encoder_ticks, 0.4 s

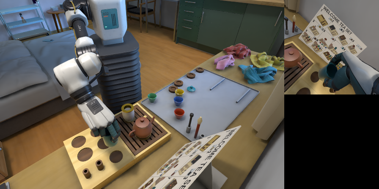R joints 66 -5 55 13 -82 -25, 721 -124 194, 0 0 -100, 86 52 0, 43, tips 16 17 124, 24 75 125, 6 75 125, -10 43 56, -22 42 51. Torso joints 261. Base. Camera 1082 -94 631, -75 19 -63, 28 96 -4
2803,1986,2673,2199,1119,1762,43,16,17,124,24,75,125,6,75,125,-10,43,56,-22,42,51,261,0,0,2048

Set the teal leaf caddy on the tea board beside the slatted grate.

2783,1986,2652,2200,1158,1752,28,17,30,122,23,68,124,6,69,124,-10,43,56,-21,41,51,261,0,0,2048
